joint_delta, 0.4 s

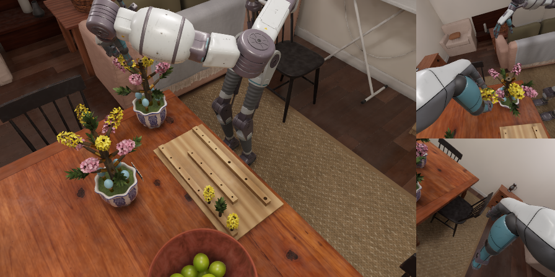R joints -23 67 43 130 65 -73 24, 469 -504 1114, 0 0 -100, 100 0 0, 119, tips 21 -14 152, 30 130 154, 6 130 155. L joints 94 30 -68 78 109 -88 -26, 703 41 1226, -30 6 -95, -14 98 11, 19, tips 21 -29 153, 23 -84 155, 9 -54 84. Torso joints 550. Base. Camera 1083 948 1866, -42 -50 -76, -75 66 -1

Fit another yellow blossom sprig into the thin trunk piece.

R500500499501499500502500 L509417492445505499544485t500496499i500504499m500500501 B500500500
